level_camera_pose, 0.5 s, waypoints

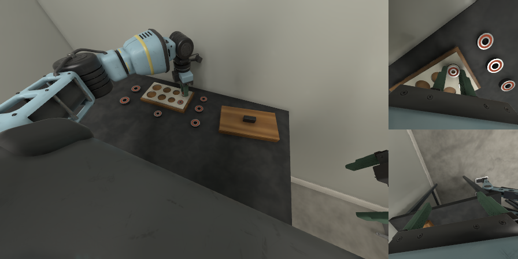R 407 348 49, 0 100 -1, -39 -2 -92, 110. L -48 434 500, 0 100 0, 42 0 -91, 29. Base. Head 23 57. Camera 1257, 0 84 54, 100 0 0
R602587262500600499461498408110 L488608375500600500542500409029 B500500500 E500500

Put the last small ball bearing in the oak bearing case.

L488610375500600500542500409024
